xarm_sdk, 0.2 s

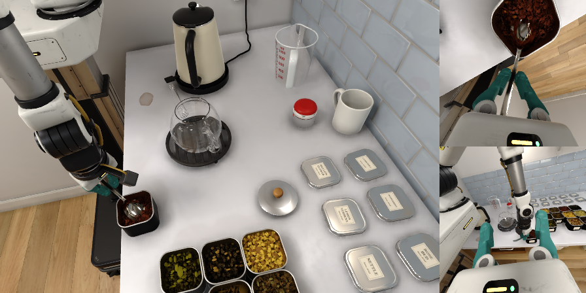R 345 -16 377, -9 99 -8, 99 9 7, 72. L 341 172 90, -12 -4 -99, 66 -75 -5, 7. Camera 697 383 587, -63 7 -78, 20 98 -7
right.set_servo_cartesian([345.0, -16.5, 377.4, 138.4, -83.7, 136.8])
right.set_gripper_position(850)
left.set_servo_cartesian([340.7, 172.4, 90.5, -177.2, 6.6, 41.8])
left.set_gripper_position(80)

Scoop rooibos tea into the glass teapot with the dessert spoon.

right.set_servo_cartesian([344.8, -16.8, 377.5, 137.9, -83.6, 137.3])
left.set_servo_cartesian([340.5, 175.9, 81.9, -176.9, -0.8, 41.8])
left.set_gripper_position(2)
